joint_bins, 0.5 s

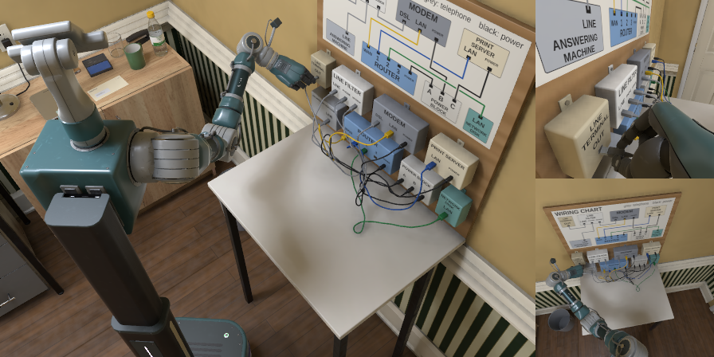R joints 47 3 13 69 -67 -101 113, 611 -442 262, 33 -53 -78, -72 -67 15, 1, tips 16 35 124, 17 56 126, 6 45 63, -10 43 56, -22 42 51. Torso joints 866. Base. Camera -626 -485 1248, 64 11 -76, 8 -99 -8

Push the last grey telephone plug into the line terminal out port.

143 125 138 108 126 116 160 1 128 128 128 128 128 128 128 128 128 128 128 128 128 128 128 128 128 128 128
